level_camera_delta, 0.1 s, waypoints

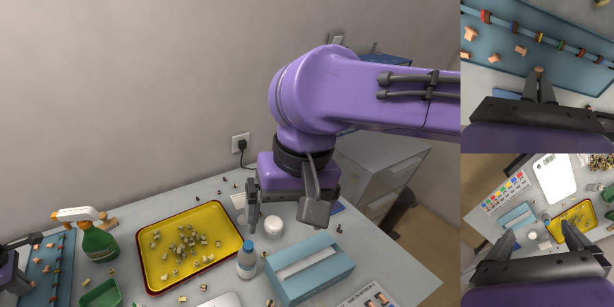R 86 293 211, 0 100 0, -100 0 -7, 94. L -554 633 247, 0 100 0, 56 0 -83, 9. Base. Camera 668, 0 60 80, 100 0 0

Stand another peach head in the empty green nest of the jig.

R500500500 L514404499500499500498 B500500500
